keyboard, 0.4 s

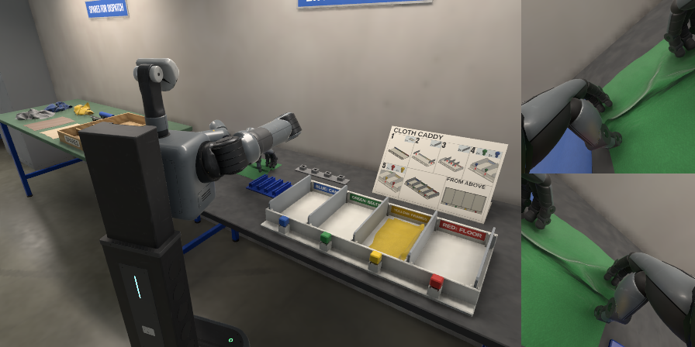R -7 702 1568, 1 100 0, 62 0 78, 52, tips 17 12 123, 27 81 124, 6 81 124, -16 81 121. L -150 702 1688, 1 100 0, -63 0 -78, 52, tips 17 -13 123, 27 -81 125, 6 -80 124, -16 -81 121. Base. Camera 728, -2 43 90, 100 4 0

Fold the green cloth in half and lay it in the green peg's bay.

R> f7 L> f7 s1 x1
